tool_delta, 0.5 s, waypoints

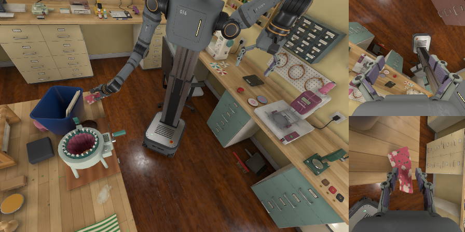R -400 841 791, -67 69 25, -35 -60 72, 45. L 368 313 534, 0 100 0, -94 0 33, 106. Camera 1756, 14 77 62, 98 -18 0

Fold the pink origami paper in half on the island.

R501504503516505510511 L500500500500500500500
